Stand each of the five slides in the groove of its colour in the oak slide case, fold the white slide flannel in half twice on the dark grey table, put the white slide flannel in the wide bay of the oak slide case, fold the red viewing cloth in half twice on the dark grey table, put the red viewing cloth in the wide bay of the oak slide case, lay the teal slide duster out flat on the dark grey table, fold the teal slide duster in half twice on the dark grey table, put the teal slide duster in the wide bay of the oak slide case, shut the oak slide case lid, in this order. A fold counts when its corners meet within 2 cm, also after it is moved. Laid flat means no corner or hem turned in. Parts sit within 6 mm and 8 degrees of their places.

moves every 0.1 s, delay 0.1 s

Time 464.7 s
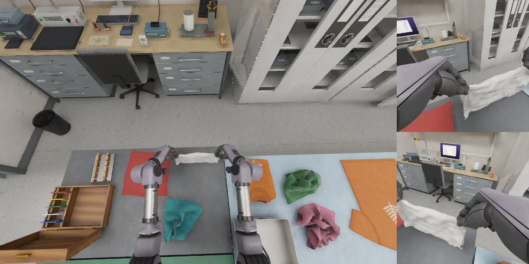C566 R527698304449586506494489599000t515542626i521551626m505552626r488543556l472540551e544650197 L472698303551586507498510401000t513459626i520452625m505450626r488457556l472460551e460650196

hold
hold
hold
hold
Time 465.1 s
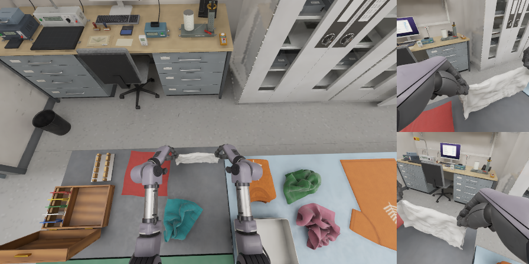C566 R527698304449586506494489599000t515542626i521551626m505552626r488543556l472540551e544650197 L472698303551586507498510401000t513459626i520452625m505450626r488457556l472460551e460650196

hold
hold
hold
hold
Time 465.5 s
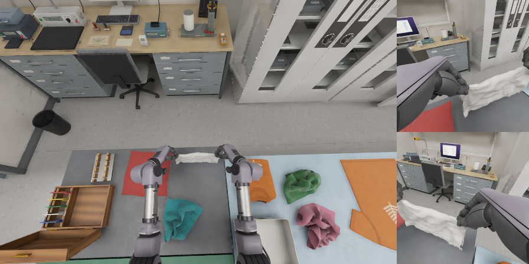C566 R527698304449586506494489599000t515542626i521551626m505552626r488543556l472540551e544650197 L472698303551586507498510401000t513459626i520452625m505450626r488457556l472460551e460650196

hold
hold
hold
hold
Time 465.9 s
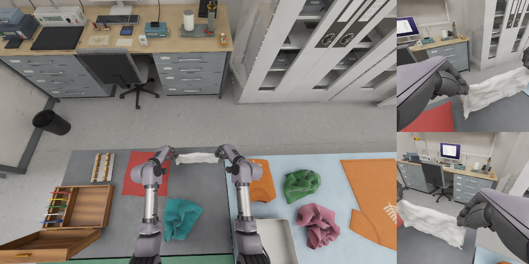C566 R527698304449586506494489599000t515542626i521551626m505552626r488543556l472540551e544650197 L472698303551586507498510401000t513459626i520452625m505450626r488457556l472460551e460650196

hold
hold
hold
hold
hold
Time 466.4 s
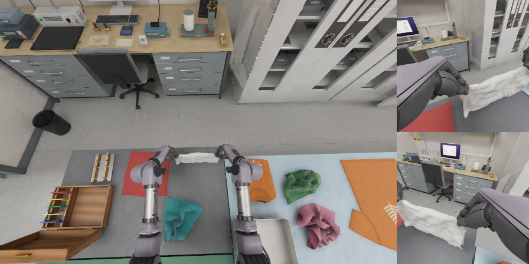C566 R527698304449586506494489599000t515542626i521551626m505552626r488543556l472540551e544650197 L472698303551586507498510401000t513459626i520452625m505450626r488457556l472460551e460650196

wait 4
R500500506 L500501506
R499501513 L499501513
R499501519 L499501519
R500502520 L499502519
